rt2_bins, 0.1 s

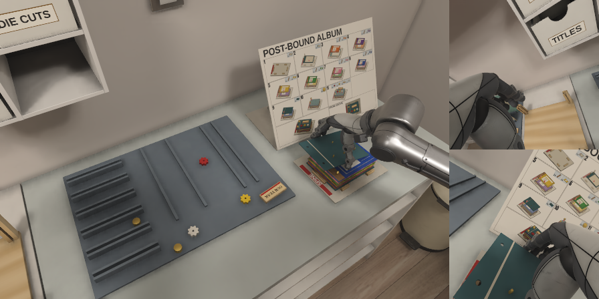R 385 -522 841, 7 8 -99, 87 -48 2, 104, tips 8 -18 129, 25 112 135, 7 112 135, -11 112 131. L 673 250 1166, 0 0 -100, -100 0 0, 104, tips 9 10 133, 25 -112 135, 7 -113 135, -11 -113 131. Base. Camera 280 118 1473, 40 -54 -74, -81 -59 0

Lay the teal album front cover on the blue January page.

0 128 128 128 128 128 128 12 128 125 126 128 131 127 128 130 128 128 132 128 128 128 128 128 128 128 0 128 128 128 128 128 128 128 128 128 128 128 128 128 128 128
